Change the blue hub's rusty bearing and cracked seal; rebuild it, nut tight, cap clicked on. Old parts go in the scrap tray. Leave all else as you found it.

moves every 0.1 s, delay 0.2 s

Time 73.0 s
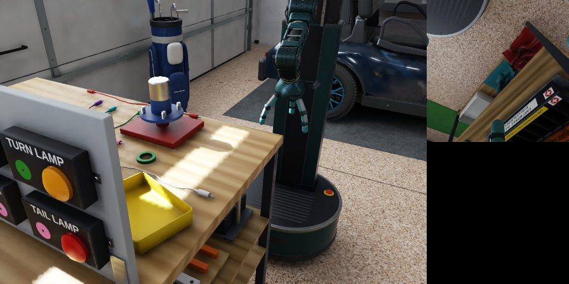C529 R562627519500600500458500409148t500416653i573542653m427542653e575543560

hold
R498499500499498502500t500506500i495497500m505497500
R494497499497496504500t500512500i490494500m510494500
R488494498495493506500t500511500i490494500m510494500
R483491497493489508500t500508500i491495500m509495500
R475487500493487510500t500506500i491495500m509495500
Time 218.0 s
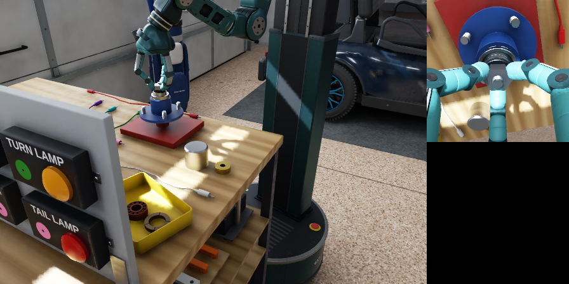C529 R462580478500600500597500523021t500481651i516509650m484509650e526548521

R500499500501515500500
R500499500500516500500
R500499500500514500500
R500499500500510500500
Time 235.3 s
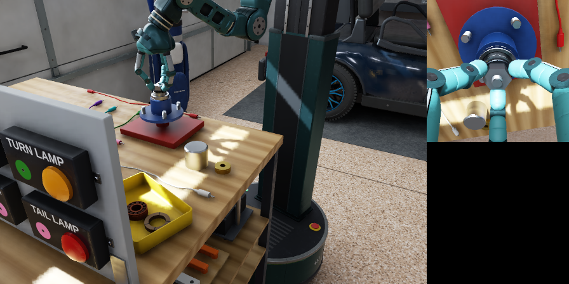C529 R462580478500600500596500529027t500478653i519511652m481511652e526548522

Rt500533478
Ri463479468
R500498500
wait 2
R500497500500502500500
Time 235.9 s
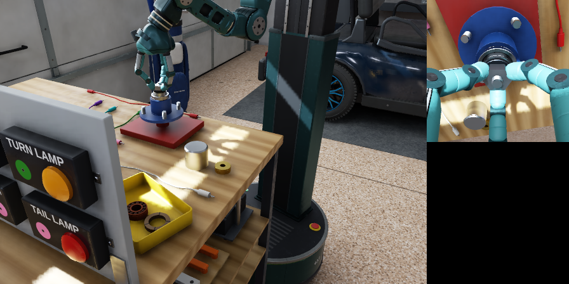C529 R462580478500600500596500528020t500481651i516509650m484509651e526548522

R500497500500503500500
R501497500500504500500
R501497500500505501500
R500498500500508501500
R500498500500512500500
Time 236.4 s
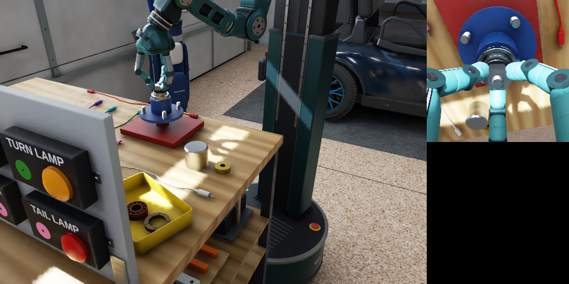C529 R462580478500600500597500525020t500481651i516509650m484509651e526548521

R500498500500516500500
R500498500500518500500
R501498500500516500500
R501498500500512500500
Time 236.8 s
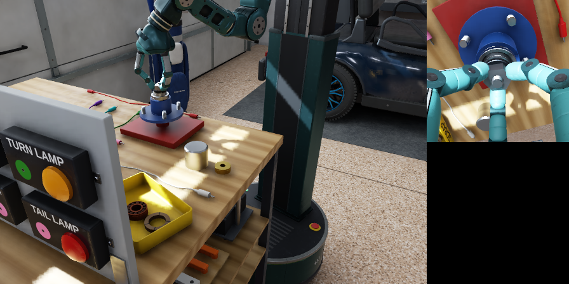C529 R462580478500600500599500511020t500481651i516509650m484509651e526548520

hold
R501499500500505500500
hold
hold
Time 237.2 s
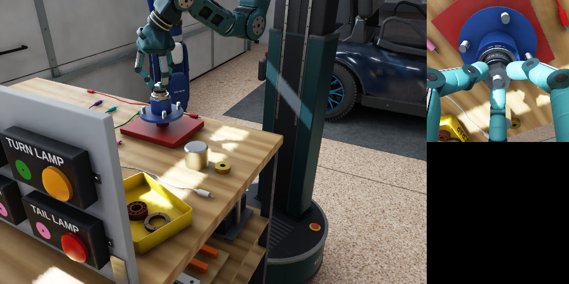C529 R462580478500600500600500497021t500481651i517510651m484509651e525547519

R501498500t500526485i469482477m531482477
Rt500509496i488493494m512493494
Rt500499500i500500501m500500501
Rt500499500i501500500m499500500
Rt500499499i501500499m499501499
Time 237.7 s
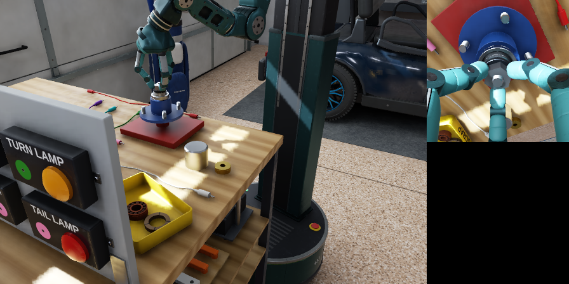C529 R462580478500600500600500496024t500480651i518510651m483510651e525547519

Rt500499499i501500499m499501499
Rt500496500i504502500m495503500
R500499501t500493500i507504500m493504500
Rt500494501i506503501m494503501
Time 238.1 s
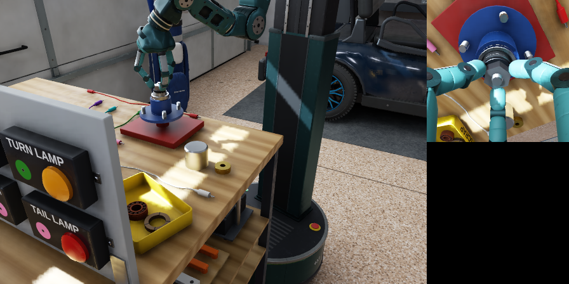C529 R462580478500600500600500494029t500476651i520512652m481511651e525547518

hold
R500497500m498501501
R500489500
R501482498500499500500t500496500i503502500m496502500
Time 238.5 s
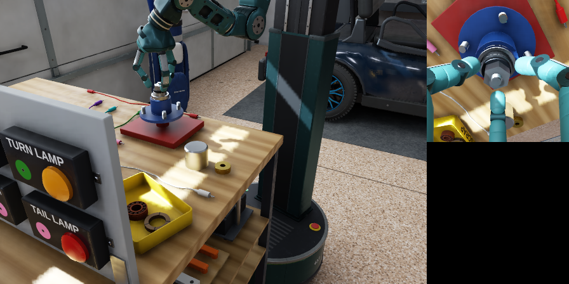C529 R462579478500600500600500493043t500470652i526515652m475514652e525547518

R505482493500498500500
R511487486501496500500
R519494477501493500500
R526500468500490500500
